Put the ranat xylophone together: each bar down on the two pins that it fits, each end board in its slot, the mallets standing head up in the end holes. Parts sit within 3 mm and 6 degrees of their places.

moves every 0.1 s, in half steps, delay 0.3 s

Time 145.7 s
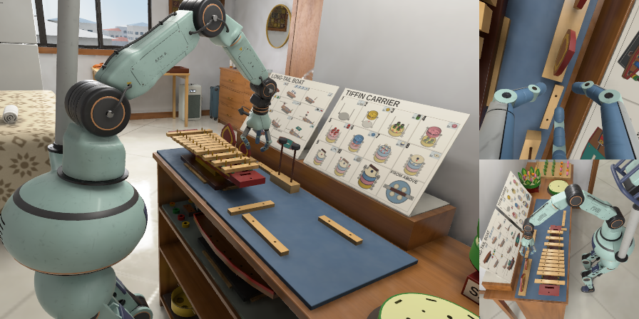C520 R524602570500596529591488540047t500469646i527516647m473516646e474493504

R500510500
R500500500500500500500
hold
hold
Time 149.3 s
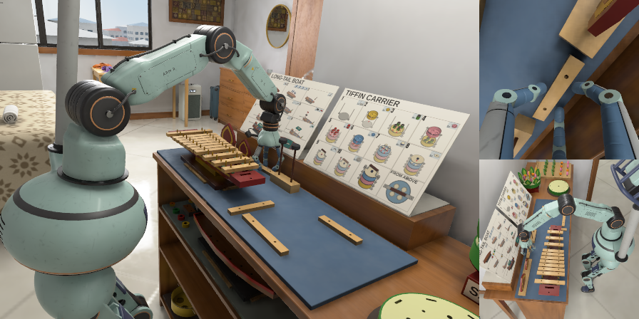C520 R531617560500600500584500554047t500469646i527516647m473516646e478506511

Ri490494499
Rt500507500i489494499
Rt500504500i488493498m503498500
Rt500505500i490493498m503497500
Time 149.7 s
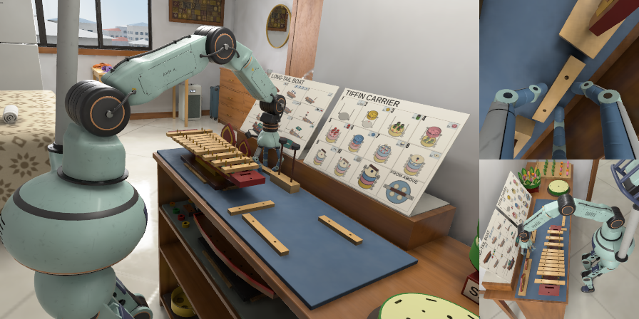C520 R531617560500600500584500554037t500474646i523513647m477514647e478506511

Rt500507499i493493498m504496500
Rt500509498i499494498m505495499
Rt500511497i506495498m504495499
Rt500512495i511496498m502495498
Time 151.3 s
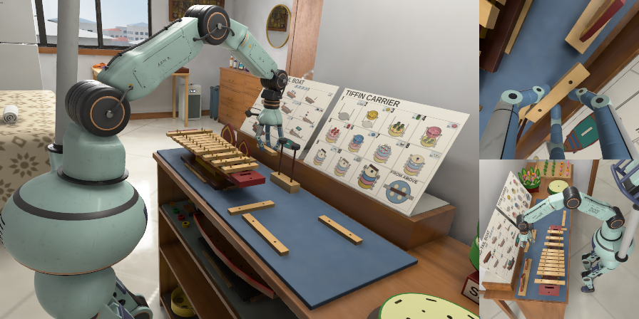C520 R529590558500600500579500561031t500475647i511516648m475507647e472490504

R465444445499450502500t500504500i514495498m504503500
R463466441499448502500t500506500i514494498
R461486440497446501500t500508498i513496497m501499500
R460502441497444501500t500509497i506499499m498495500
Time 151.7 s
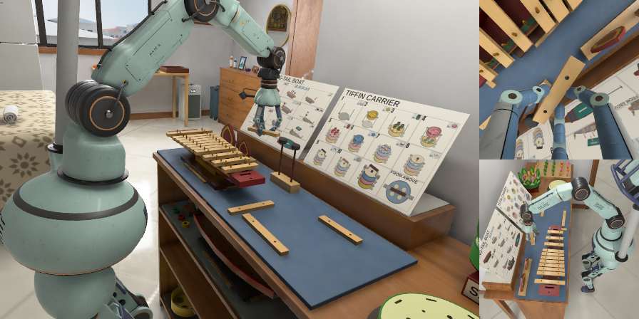C520 R523574548501600501558499582031t500475647i520511646m482514647e463476495

R460512441499446502500t500510495i497502501m495491500
R461518440499446502500
R463520441499446502500
R462522443497446501500
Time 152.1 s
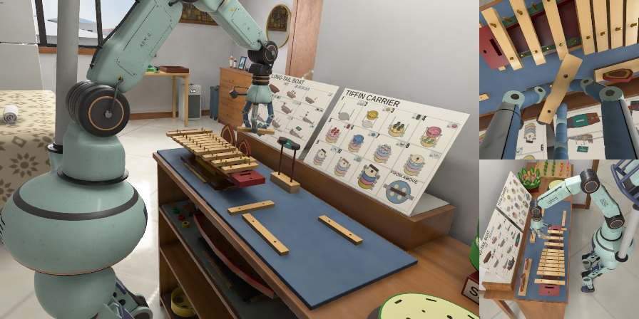C520 R514573535500600500519499598036t500477647i530511645m482515647e456467486

R460522441498446499500
R460524441500448500500
R463526444499452502500
R473526458499462502500
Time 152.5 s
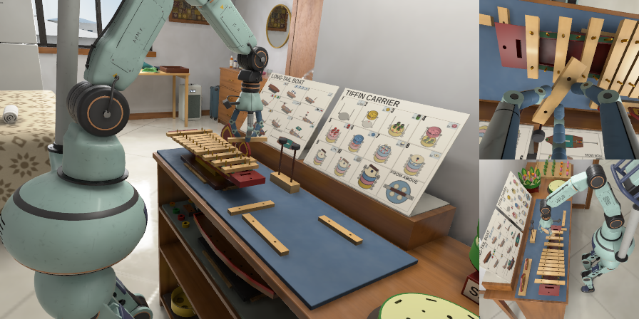C520 R506578521501600500478500598035t500478646i526515647m478513648e451462480

R484524477500476500500
R492518487498488499500
R498508496
R500506500
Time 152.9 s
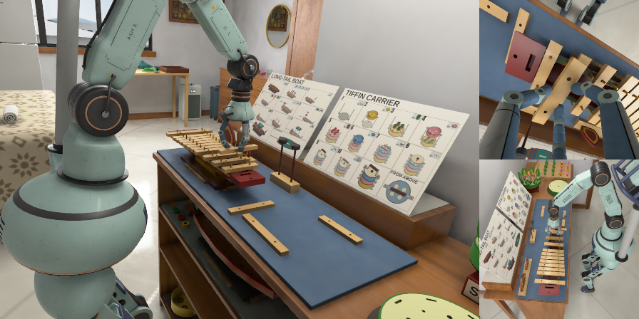C520 R500584512500600501451500587035t500478646i526515647m478513648e449460477

hold
R500502500
hold
hold
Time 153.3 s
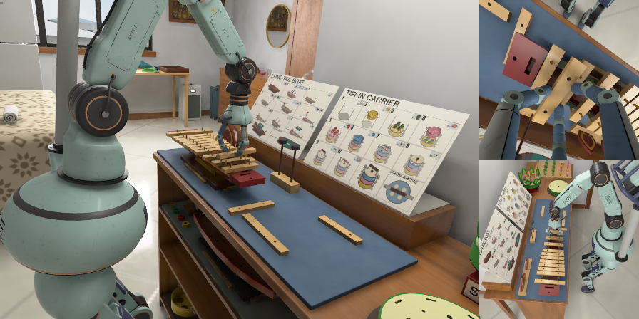C520 R499585512501600500450500586035t500478646i526515647m478513648e449461477

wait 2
R501500498502498504500
R501502498504498508500
R501502498504498508500
R499500497503496507500
R499502497504496508500
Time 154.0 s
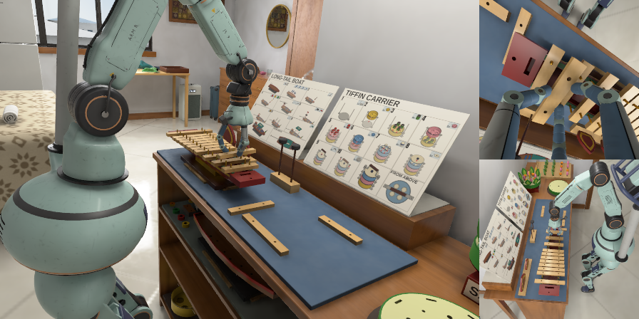C520 R499586511498600501449498586035t500478646i526515647m478513648e450461477

R501504498504498508500
R501508498503498507500
R498510499503498507500
R498514499502498504500
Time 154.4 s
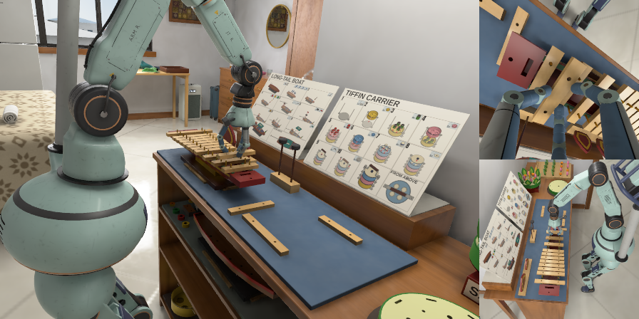C520 R499586511492600504448492585035t500478646i526515647m478513648e452462477

R501516498
R500518500
R500518500
R500512500
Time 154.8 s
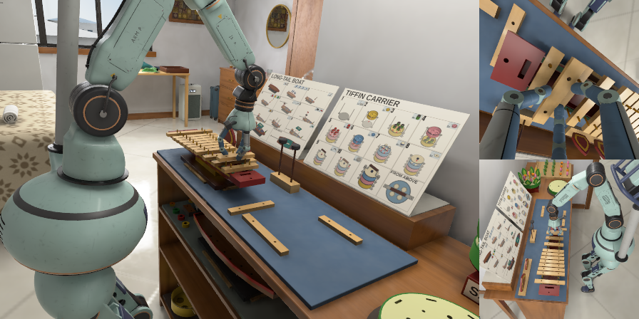C520 R499589511489599505447490584035t500478646i526515647m478513648e455464478

R500504500
hold
hold
Rt500499500i499498499m501499499
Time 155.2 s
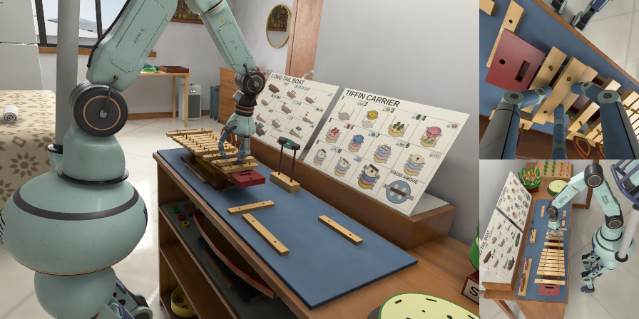C520 R499592511489599505447490584035t500478646i526515647m478513648e456465479

R499500502t500499500i499500500m501500500
Rt500498500i502501500m498501500
Rt500497500i505503500m496502500
Rt500492500m492504500
R499498502t500491500i501501500m494503499
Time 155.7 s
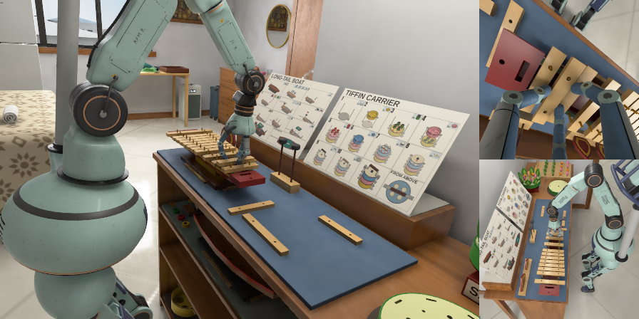C520 R499592511489599505447490584036t500476647i525515647m478513648e456465479

R499486502t500491500i499499500m497501499
R500476500t500496500i498499500
R500482500t500501500
hold
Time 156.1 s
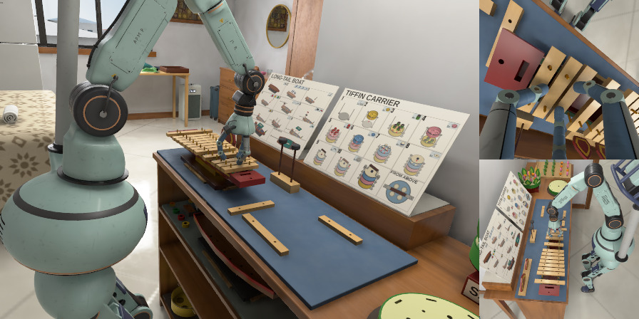C520 R499591511489599505447490584049t500469646i529517647m472516647e455464478

hold
hold
R505496479498510503500t500494500i505503500m495503500
R509494458496520509500t500490500i509505500m492505500
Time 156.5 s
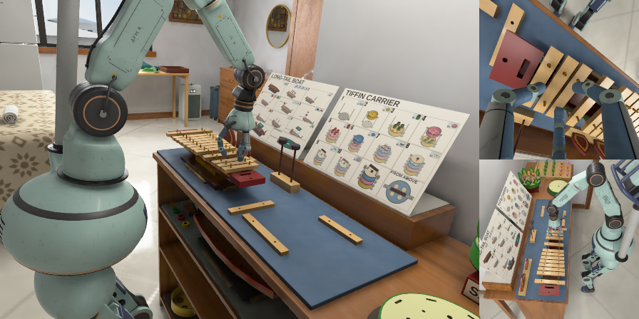C520 R499588511489599505447490584048t500468646i528516647m472516647e454463478

R514496440494528513500m492505500
R518500427490536515500i505503500
R520504424487538515500t500498500
R518506423487538515500
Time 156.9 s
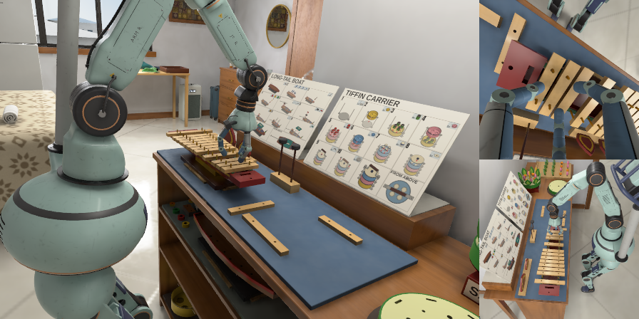C520 R500587505485599505456489589061t500461646i533519647m467519647e456463475

R516510426487536513500
R516514431487532513500
R512522450489522509500
R508526474492512504500
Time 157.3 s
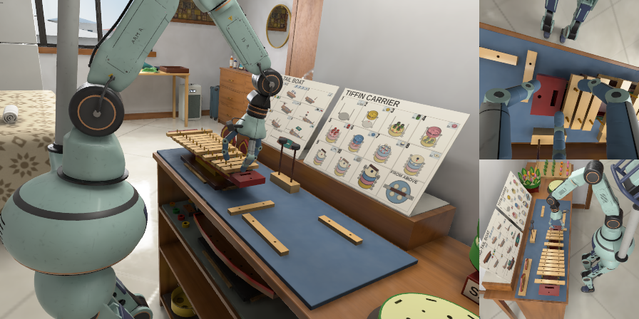C520 R504588488475597502484494599068t500458646i536521647m464521647e462466470

R502518489496506502500
hold
hold
hold
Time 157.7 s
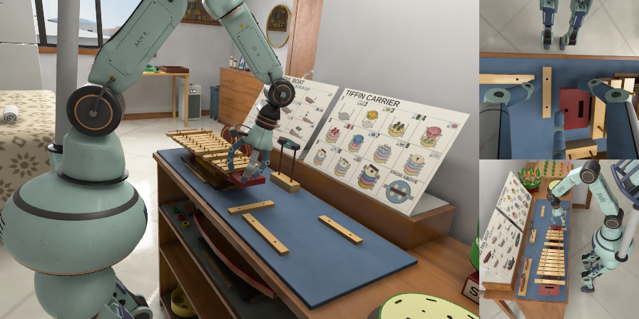C520 R506593479469595500500500600068t500458646i536521647m464521647e468469469

hold
hold
hold
R501502503
R501508503
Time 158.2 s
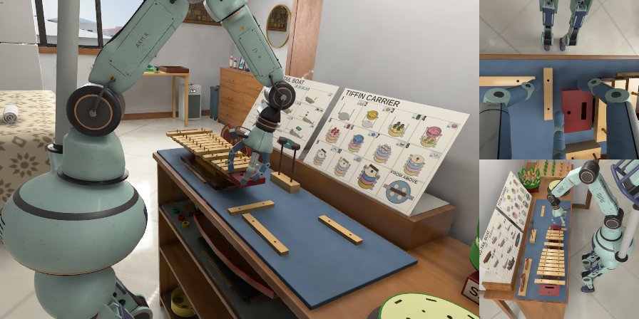C520 R506593479469595500500500600068t500458646i536521647m464521647e468469469

R501526503
R500544500
R500554500
R500554500
R500550500
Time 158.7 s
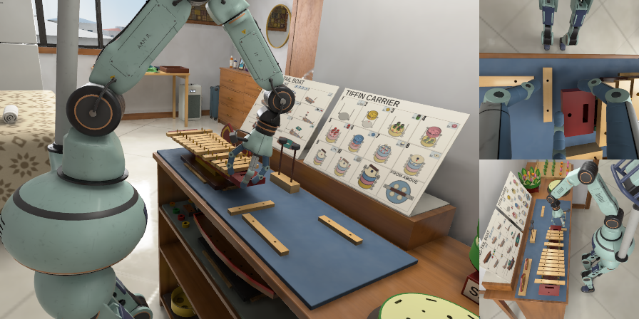C520 R506598479469595500500500600068t500458646i536521647m463521647e471472470

R500542500
R500534500
R501526498
R504512493
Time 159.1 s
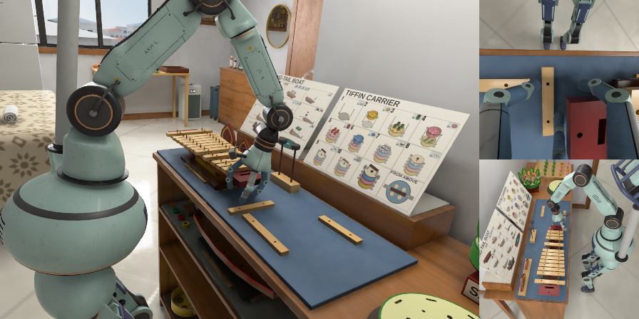C520 R506609480469595500500500600068t500458646i536521647m464521647e478478471

R507504486
R511500476
R514500473
R510500482
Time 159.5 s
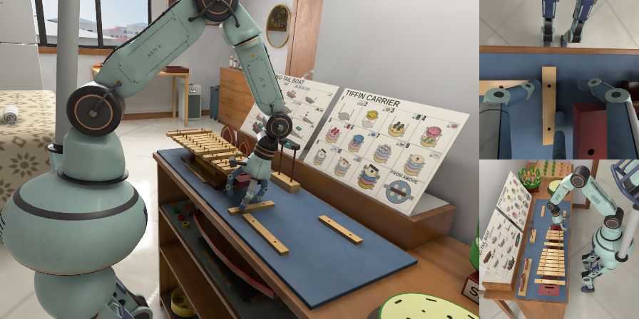C520 R507613478469595500500500600068t500458646i536521647m464521647e480480471

R506500492
R502498497m500499500
R500496500
R499488502
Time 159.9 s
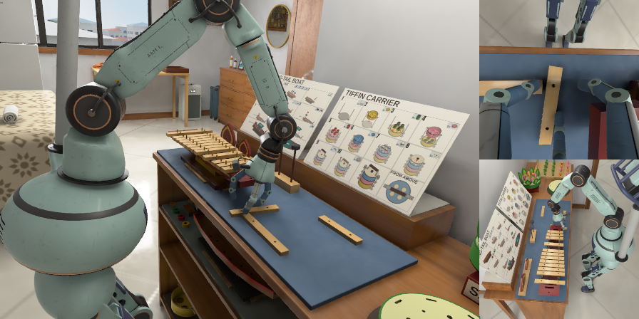C520 R509613474469595500500500600068t500458646i536521647m464522647e481481469

R499480502
R499486502
hold
hold
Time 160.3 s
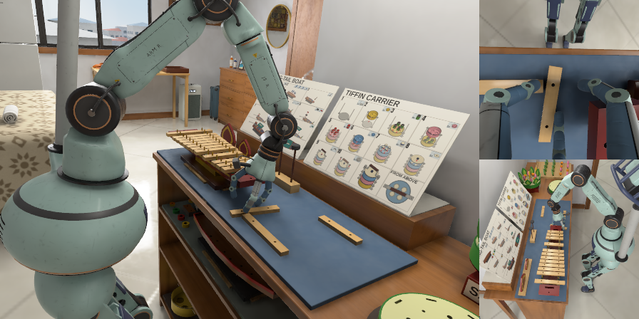C520 R509610474469595500500500600068t500458646i536521647m464521647e480479469

hold
R503470499501498498500t500510500i496497500m509495500
R504444501502492494500
R509440501504482483500t500505500i496498500m504498500
R515450503507472476500t500503500i495498500m503498500
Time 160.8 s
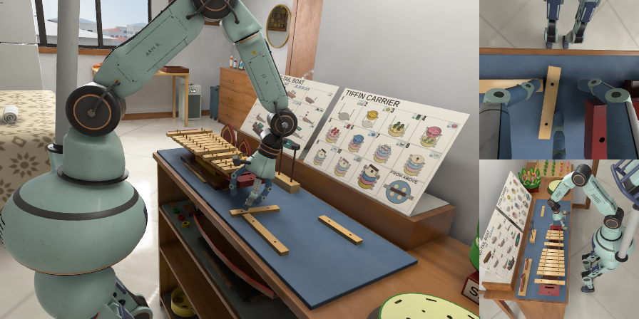C520 R509607474470595500499500600065t500460646i536521647m465520647e478477468

R518472505507464471500i495498500m502499500
R518500505505464472500i496497500
R517536504502470475500t500505499i494496498m507496498
R513566502501480481500t500501500i499499500m501500500
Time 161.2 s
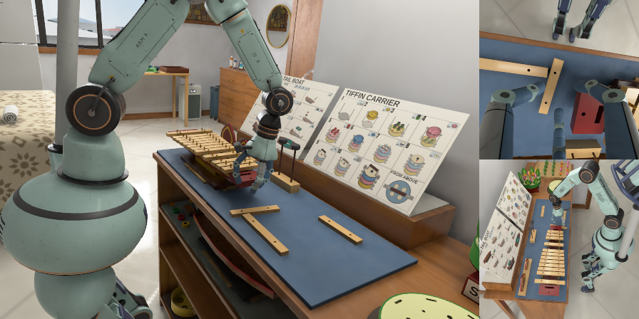C520 R513597475486599500479497598051t500467646i530518647m471516647e467468467

R507568500500490490500
R502552501t500498501i501501501
R500528500
R500510500501500498500t500499500m499500500
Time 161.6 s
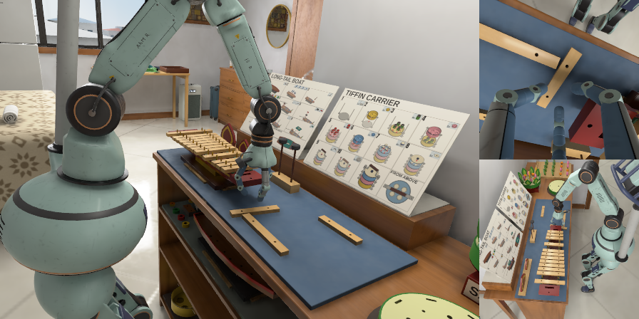C520 R516608475499600500463500593045t500470646i527515646m474515646e471472469

Rm499500500
R498500499500500500500
hold
hold
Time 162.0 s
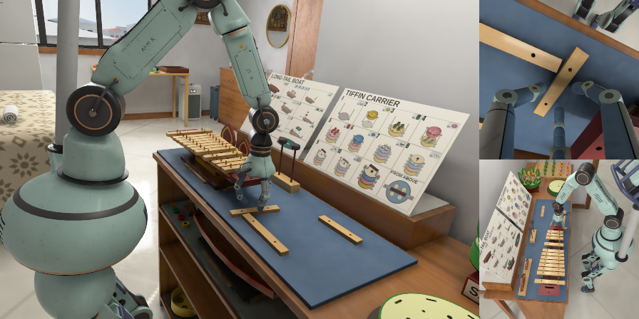C520 R516612475500600500463500593047t500468647i527516647m473516647e474474470

R499476502
R499452502t500506498i492495497m508495497
R497448501500504500500t500503500i497499500m502499500
R496462499500506500500t500508497i489494496m511494496
R497494501t500498501i501501501m498501501
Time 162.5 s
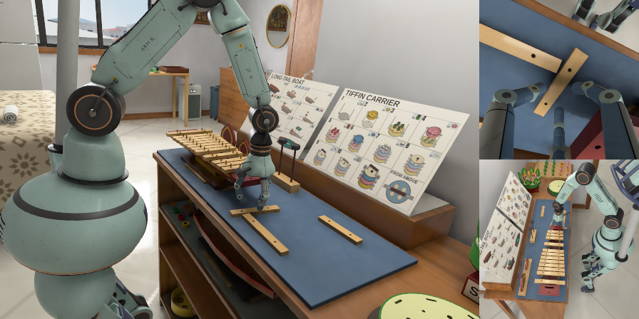C520 R516608475500600500463500593047t500468646i527516647m473516646e470471469

R500524500t500499501i503501501
R502538501t500497502i505503502
R502538501
R500538500
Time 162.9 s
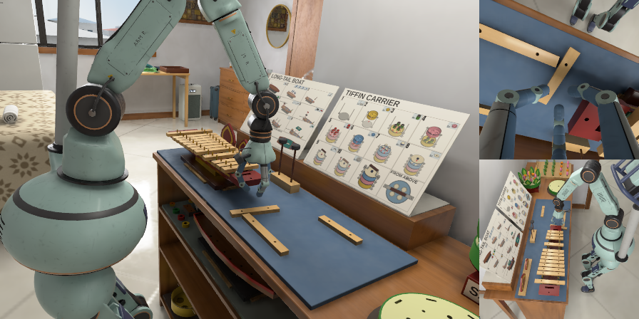C520 R515604475500600500466500594034t500473645i521512645m479512645e468469469

R498536499
R500534500
R500530500
R500516500
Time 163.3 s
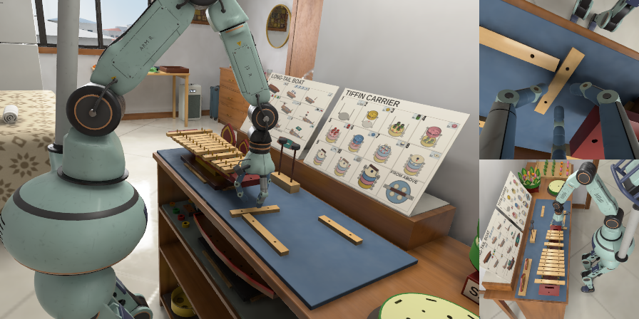C520 R515612475500600500465500594041t500471647i524514646m475514646e474474470

hold
hold
Rt500506500i495497500m505497500
hold
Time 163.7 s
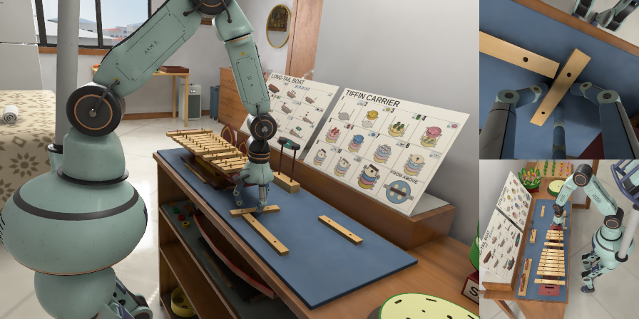C520 R515617476500600500466500594041t500471647i524514646m475514646e477477470

hold
Rt500504499i497498500m503498500
Rt500506499i497497500m504498501
Rt500507498i496496500m505497501
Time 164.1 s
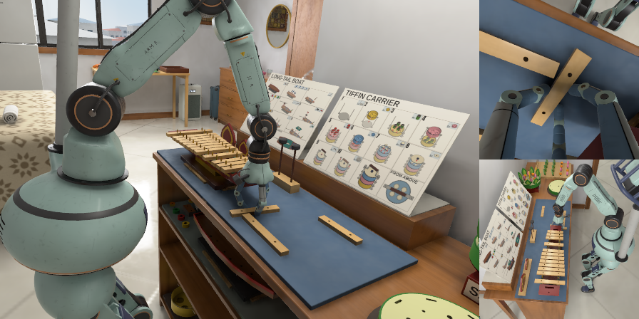C520 R515617475500600500466500594033t500475647i521513647m479512646e477477470

Rt500509497i496495499m505496500
Rt500509497i497494499m503495499
Rt500510496i498493497m502494497
hold
hold
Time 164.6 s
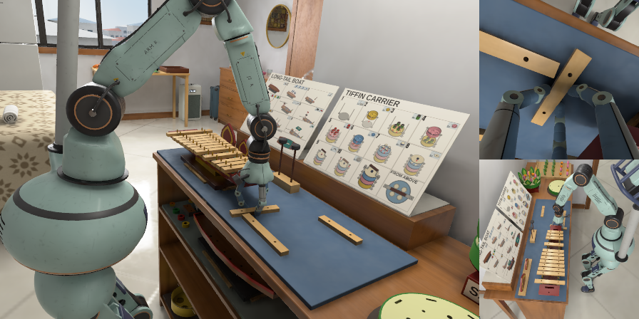C520 R515617475500600500466500594030t500476647i519512648m482512648e477477470

hold
R500472500
R500442500
R497416501
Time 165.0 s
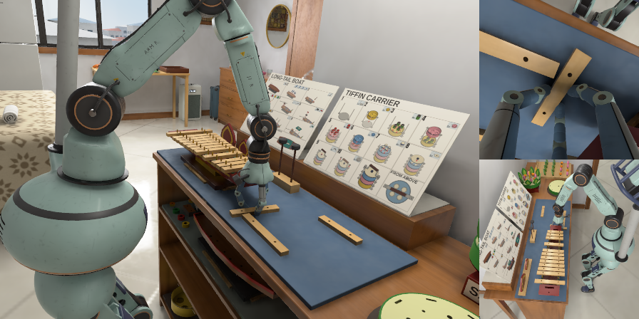C520 R515617475500600500466500594029t500477647i519512647m482512647e477477470

R496402507
R486406532499498502500
R473420557499496502500
R464440575500494500500
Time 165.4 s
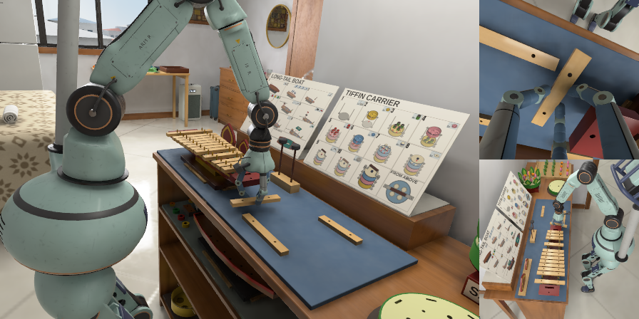C520 R515603476501600500466500594029t500477647i519512646m482512647e464467468

R458456587502492501500
R453470594502492501500
R455478595502492501500
R454484597501492503500
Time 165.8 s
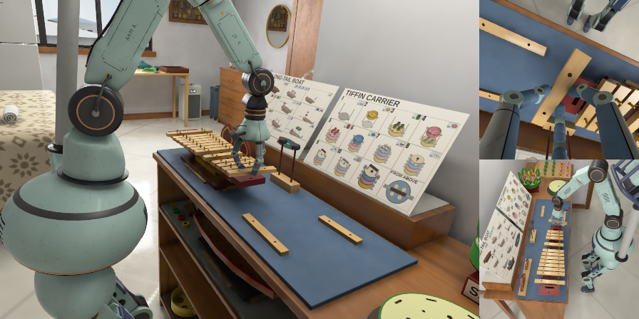C520 R508587489501600500462501593029t500477647i519512646m482512647e451460471

R453486598502492501500
R451490600502492501500
R453494598502492501500
R454500597502492501500
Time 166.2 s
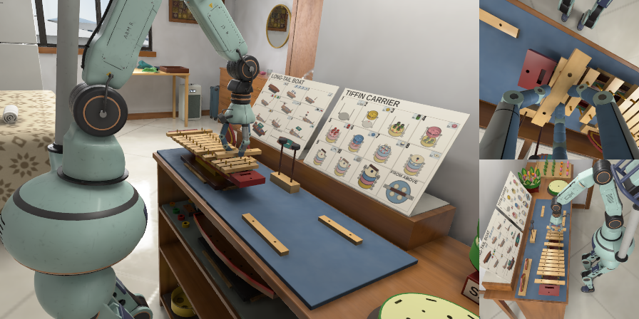C520 R498582510501600499457501590029t500477647i519512646m482512647e446459475

R458506587502494501500
R469518564502496501500
R483526536502496501500
R493520517
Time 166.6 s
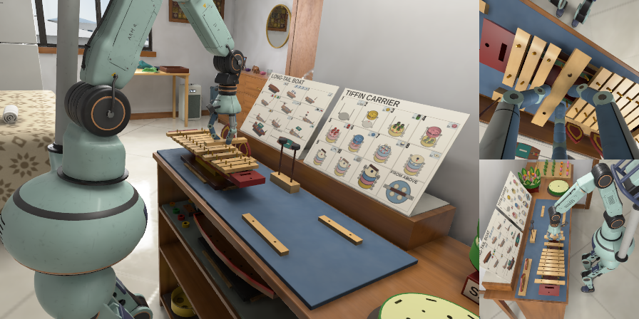C520 R488581530501600499451501587029t500477647i519512646m482512647e444461483

R498510506
R500506500502500501500
R500506500
hold
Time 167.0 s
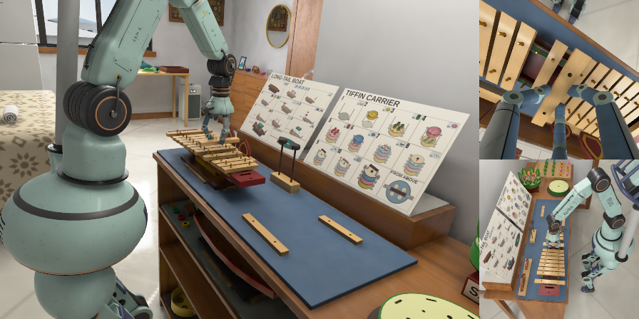C520 R484585538500600499450501586029t500477647i519512646m482512647e446463487

hold
hold
hold
hold
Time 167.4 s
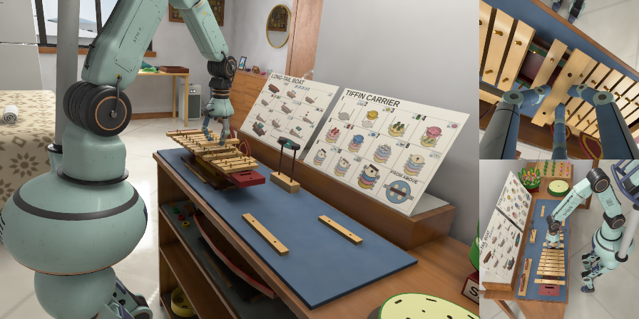C520 R484586538500600500450500586029t500477647i519512646m482512647e446463488

R500504500497502498500
R501508498495502497500
R500512500
R500514500498500499500
R500514500
R500514500
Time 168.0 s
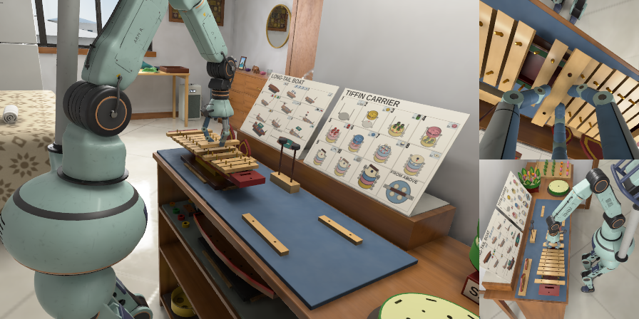C520 R484587537501600498450503587029t500477647i519512646m482512647e447464489

R498518499
R500518500
R500512500
hold
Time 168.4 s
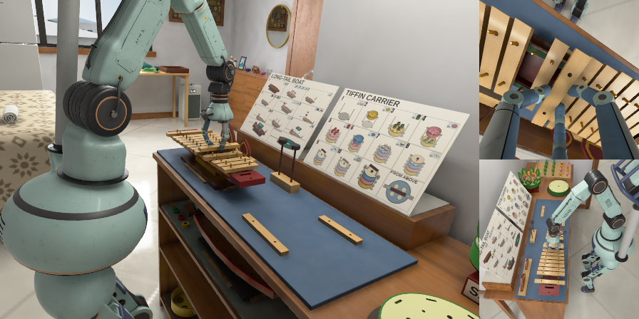C520 R484591537502600497450503587029t500477647i519512646m482512647e448465491

hold
Rt500501499i501499500m497499500
hold
Rt500501500m499500500
Rt500501500i501500500
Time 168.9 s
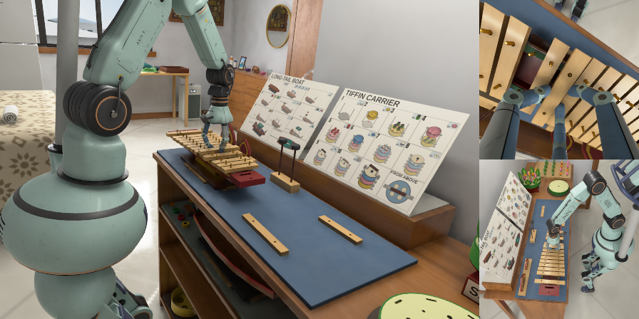C520 R484592537502600497450503587031t500476647i519512646m481512647e449466491

Rt500498500i503501500m498501500
Rt500496499i505503500m496502500
Rt500492499i509504500m491504500
Rt500494499i509504500m491504500
Rt500497500i508504500m494502500
